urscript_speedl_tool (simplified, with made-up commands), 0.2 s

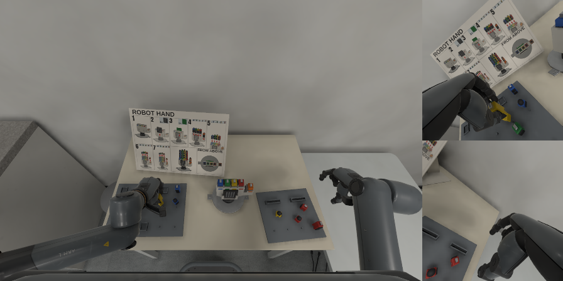R 421 628 266, -1 100 -1, 1 1 100, 46, tips 17 4 124, 27 89 125, 6 44 74, -13 40 66. L -200 682 258, 0 100 0, -3 0 -100, 18, tips 17 -29 123, 25 -64 124, 6 -64 124, -13 -41 60. Base. Head 0 53. Camera 801, 0 79 61, 100 0 0

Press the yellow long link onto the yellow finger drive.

right: speedl(in_tool([0.000, 0.000, 0.000, 0.00, 0.00, 0.00]), a=5)
right: rq_move(132)
right: set_thumb([0.000, 0.000, 0.000])
right: set_index([0.000, 0.000, 0.000])
right: set_middle([0.000, 0.000, 0.000])
right: set_ring([0.000, 0.000, 0.000])
left: speedl(in_tool([0.234, -0.043, -0.116, 0.00, 0.00, 0.00]), a=5)
left: rq_move(245)
left: set_thumb([0.000, 0.000, 0.000])
left: set_index([0.000, 0.000, 0.000])
left: set_middle([0.000, 0.000, 0.000])
left: set_ring([0.000, -0.005, -0.007])
set_base([0.000, 0.000, 0.00])
set_head([0.00, 0.00])
